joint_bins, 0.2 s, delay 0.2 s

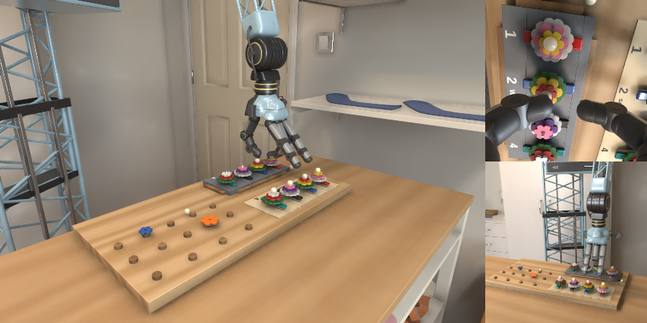R joints -22 73 -16 95 51 20 -9, 689 101 89, -1 0 -100, 92 -40 -1, 24, tips 0 -26 164, 30 123 159, 0 21 160, -30 125 157. Torso joints 881. Camera 895 -757 373, -29 90 -32, 95 30 -1

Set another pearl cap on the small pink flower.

130 127 132 126 116 127 111 36 128 129 127 128 128 128 128 128 128 128 128 128 128
